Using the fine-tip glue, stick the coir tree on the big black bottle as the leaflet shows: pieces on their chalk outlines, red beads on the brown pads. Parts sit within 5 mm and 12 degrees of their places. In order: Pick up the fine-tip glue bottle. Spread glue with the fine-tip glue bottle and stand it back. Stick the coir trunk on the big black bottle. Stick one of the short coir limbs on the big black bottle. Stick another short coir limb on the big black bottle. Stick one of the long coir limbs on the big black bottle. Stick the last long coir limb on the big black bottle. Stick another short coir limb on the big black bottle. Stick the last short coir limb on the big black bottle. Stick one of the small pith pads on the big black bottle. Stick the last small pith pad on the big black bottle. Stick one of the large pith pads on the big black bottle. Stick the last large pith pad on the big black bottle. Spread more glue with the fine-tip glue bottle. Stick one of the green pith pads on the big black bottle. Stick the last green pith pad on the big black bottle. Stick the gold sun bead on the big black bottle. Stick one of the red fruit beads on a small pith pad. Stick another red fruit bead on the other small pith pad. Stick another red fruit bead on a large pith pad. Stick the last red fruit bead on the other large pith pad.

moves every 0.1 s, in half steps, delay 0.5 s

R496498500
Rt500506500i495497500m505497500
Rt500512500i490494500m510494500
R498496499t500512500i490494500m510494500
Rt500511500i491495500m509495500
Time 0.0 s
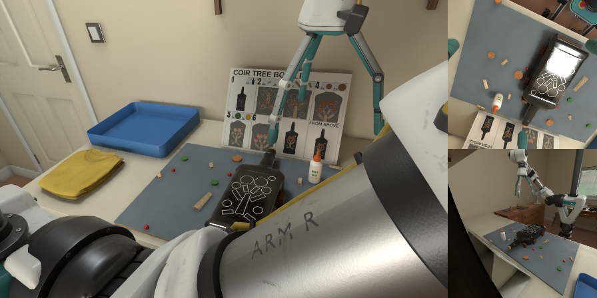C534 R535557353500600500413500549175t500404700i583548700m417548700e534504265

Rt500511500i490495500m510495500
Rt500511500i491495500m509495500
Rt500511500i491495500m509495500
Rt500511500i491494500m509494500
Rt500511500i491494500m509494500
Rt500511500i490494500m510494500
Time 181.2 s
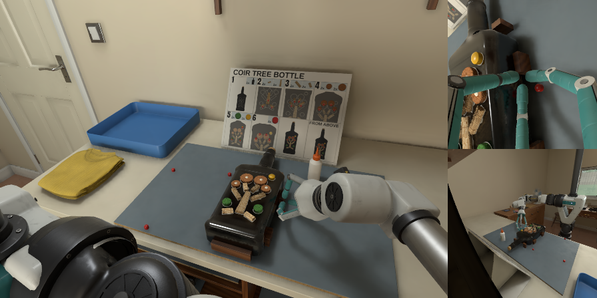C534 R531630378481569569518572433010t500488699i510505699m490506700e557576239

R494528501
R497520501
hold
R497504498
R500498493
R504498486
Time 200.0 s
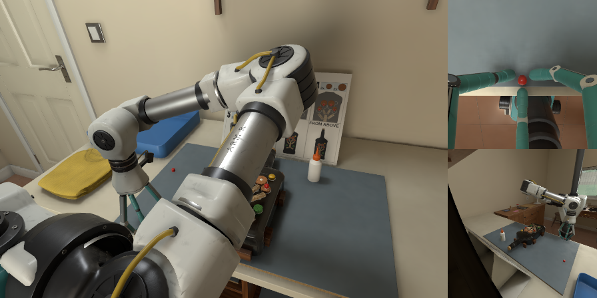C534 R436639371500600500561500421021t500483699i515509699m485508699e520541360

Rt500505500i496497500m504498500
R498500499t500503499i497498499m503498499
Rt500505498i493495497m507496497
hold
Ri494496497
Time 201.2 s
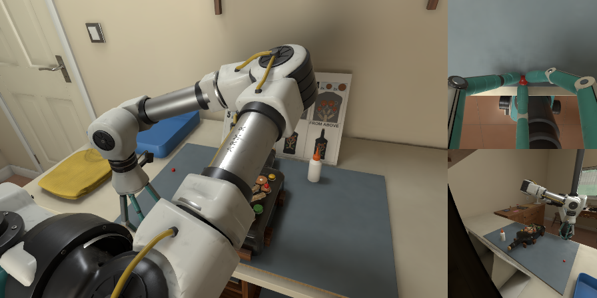C534 R436639371500600500561500421008t500491700i510506699m491506699e520541360

R636428532500502500500
R647434534
R651440535e591508390
R653446536499502497500e577506395
R654450537499504497500
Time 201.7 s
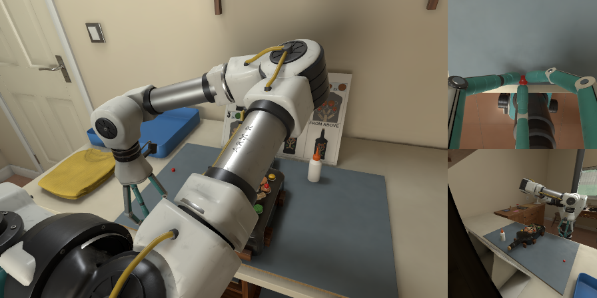C534 R444630373500600500561500421008t500491700i510506699m491506699e531538350

R655454540
R655460540
R650470536501502498500
R639482532
R605498524i493497498m506496497
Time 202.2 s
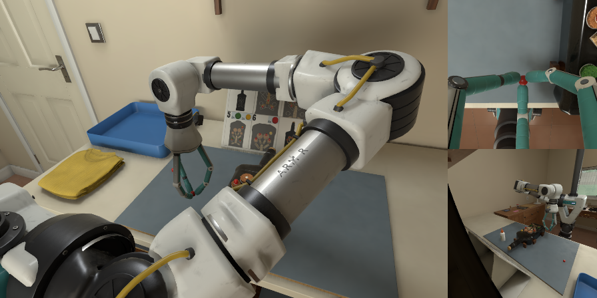C534 R476617381499600500560500420008t500491700i510506699m491506699e550540327

R569512518e513516480
R532514509e506506490
hold
hold
hold
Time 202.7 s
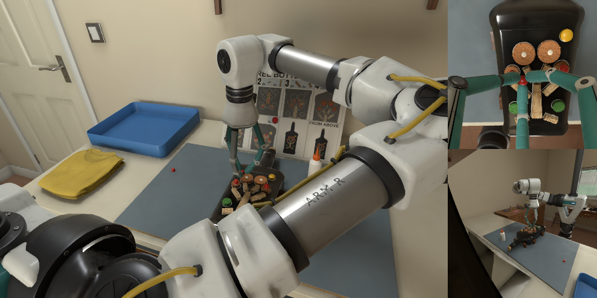C534 R509610389499600500558501419008t500491700i510506699m491506699e558545314

R497510501
R497522501
R497528498
R497526498
R497520498
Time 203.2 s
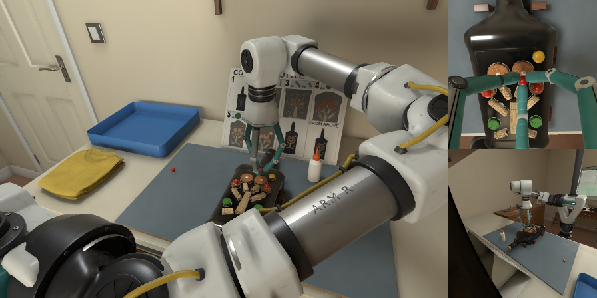C534 R515612391500600500558500419008t500491700i509506699m490506699e558545313

R497514501
R497508501
Rt500503498i496497498m505497498
Rt500501499i499499499m502499499
R498496499t500499500i501500500m499500500
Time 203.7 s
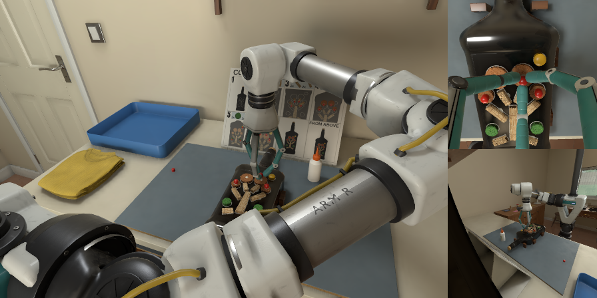C534 R515617391500600500558500419008t500491700i509506699m490506699e559547313

Ri501501500m499501500
Rt500498500i502501500m498501500
R496496500t500497500i502501500m498501500
Rt500496500i503502500m497502500
Rt500496500i502501500m498501500
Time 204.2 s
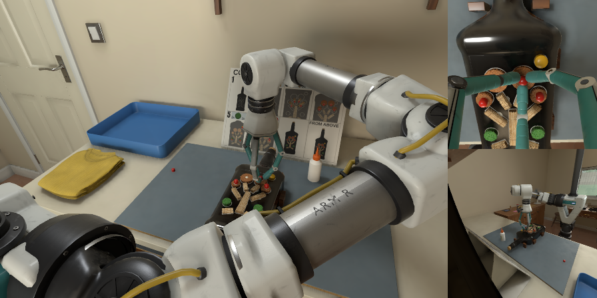C534 R515619391500600500558500419009t500490699i510506699m490506699e559548313

hold
R497488501
R494470501
R476462511
R443466530
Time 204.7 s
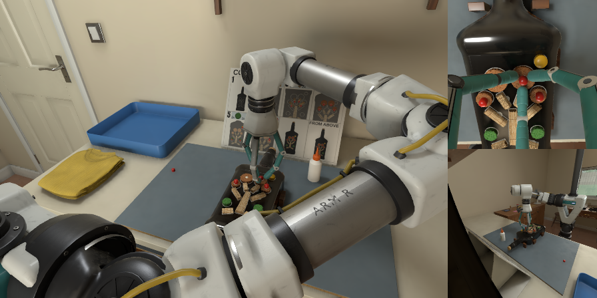C534 R515619391500600500558500419018t500486699i513508699m487508699e559548313

R408484551t500499500i501500500m499501500e459478583
R380502568498498499500e443480604
R367514579
R359522581
R359528581502498501500
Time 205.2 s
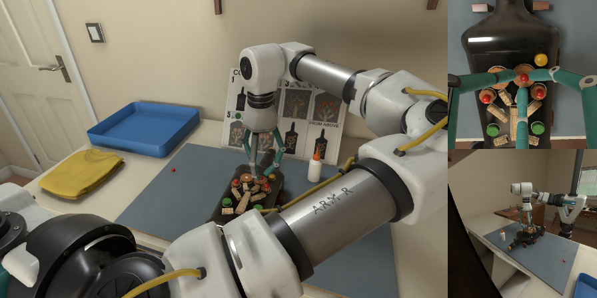C534 R514615391500600501558500419019t500484699i514509699m486508699e558546314

R359534581
R360536582502496501500e402516606
R360538579e393518600
R365536578
R371536572503498499500
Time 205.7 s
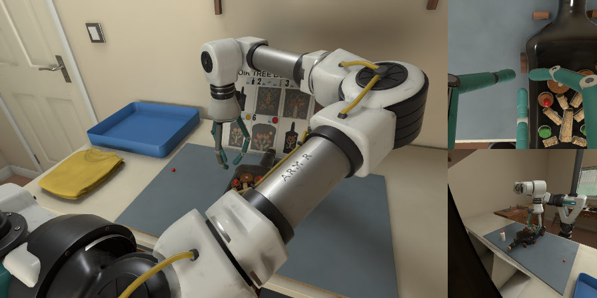C534 R488616407501600499559499419021t500483699i515509699m485509699e542543341

R392532562
R416524546
R448514529
R474506514
hold
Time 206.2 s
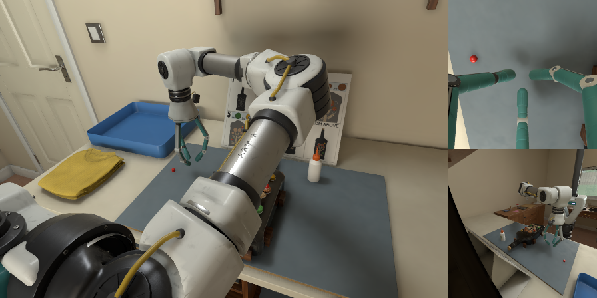C534 R462623422500600499560499420021t500483699i515509699m485509699e523545359

hold
hold
R499518497
R499536497
R499548497
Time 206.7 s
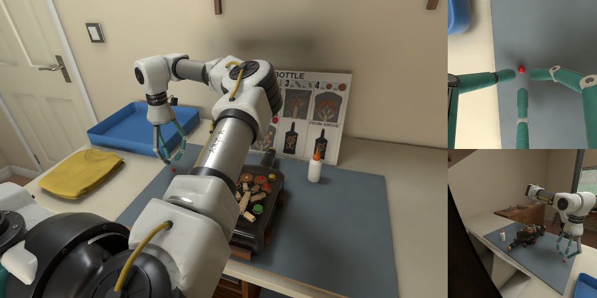C534 R445628432501600500561499421021t500483699i515509699m485509699e508549369

R498546499
R498536499
R498528499
hold
hold
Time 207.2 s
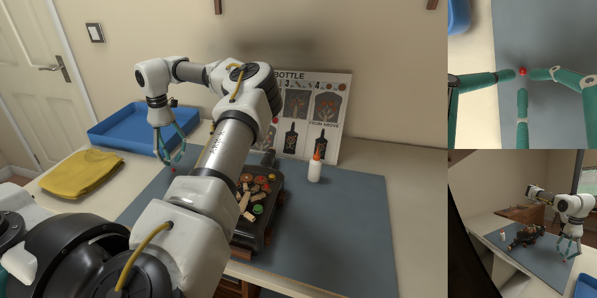C534 R445631432500600500561500421021t500483699i515509699m485509699e508551369

hold
Rt500502500i498499500m502499500
Rt500504500i496498500m503498500
Rt500504500m503498500
Rt500504500i496498500m503498500
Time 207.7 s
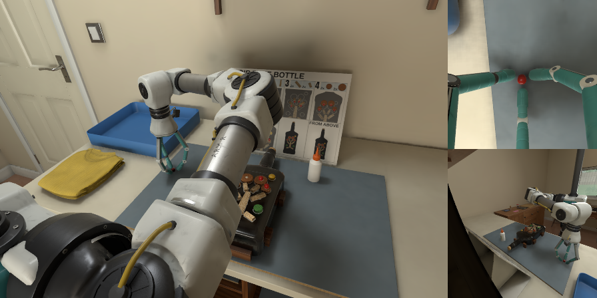C534 R445639432500600500561500421021t500483699i515509699m485509699e508555370

Rt500504500i496498500m503498500
Rt500504500i496498500m503498500
Rt500501500i500499500m500499500
Rt500504499i495496498m505497498
Rt500505498i493496497m507496497
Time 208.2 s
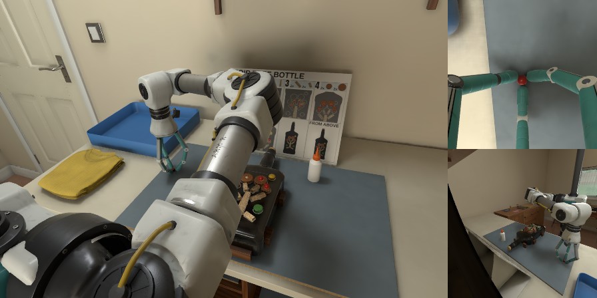C534 R445639432500600500561500421014t500487699i511507699m488507699e508555370

Rt500506498i492496497m508496497
hold
hold
R498484499
R502468497
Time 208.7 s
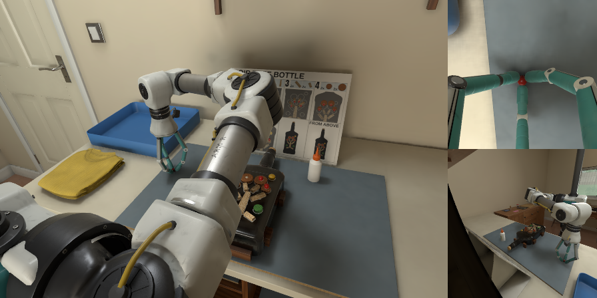C534 R445639432500600500561500421009t500489700i509505699m490506699e508555370

R523444482
R551432464
R583426444500502500500e580454445
R602426432
R614432426
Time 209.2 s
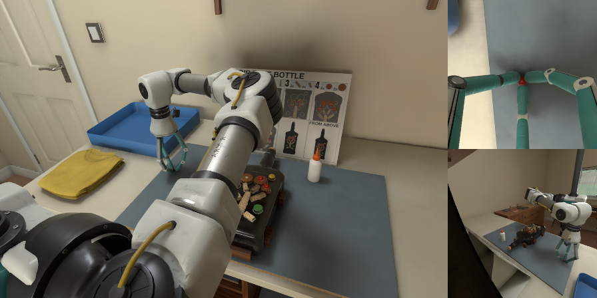C534 R446637432500600500561500421008t500490699i509505699m490506699e509554370

R617436420497502501500
R620444420
R620448420498504499500
R623454419
R623460419e581492388
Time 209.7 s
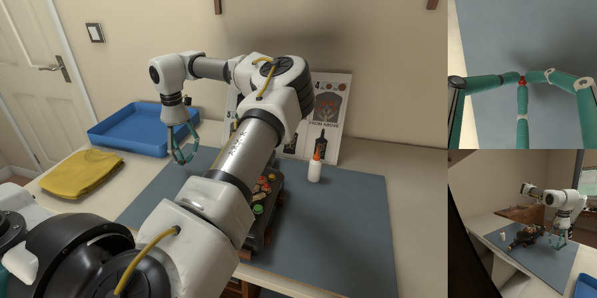C534 R460624423500600501560501420008t500490699i509505699m490506699e521546361

R616470422e572498391
R605482429e561508401
R578498445e546514425
R550512466498502499500
R524512485
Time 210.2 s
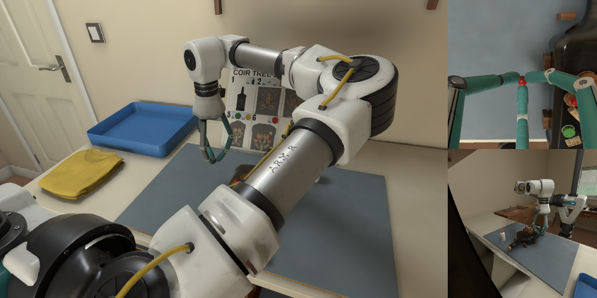C534 R487613406500600501559501419008t500490699i509505699m490506699e542542340

hold
R499500497498500499500
hold
hold
hold
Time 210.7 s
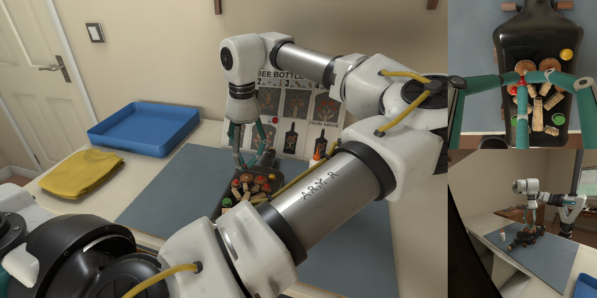C534 R506612394500600501558501419008t500490699i509505699m490506699e555543320

R496512500
R496524502
R496530502
R497526501
R496520500
R498514499
hold
